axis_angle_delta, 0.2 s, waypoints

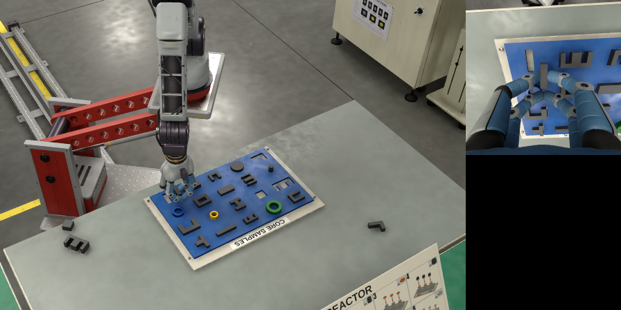R 332 -432 55, 1 0 -100, 78 63 1, 6, tips 19 -10 146, 18 13 146, -18 6 143, -18 -5 143. Base. Camera 644 -1684 1443, -9 72 -69, 99 13 1

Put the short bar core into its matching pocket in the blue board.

position: -2.5 -0.2 -1.1; rotation: 0.23 0.49 0.84 1.3; gripper: 0.0; thumb: 0.0 1.5 -0.7; index: 0.0 -2.1 -1.0; middle: 0.0 -1.4 -0.7; ring: 0.0 1.4 -0.7
base: 0.0 0.0 0.0
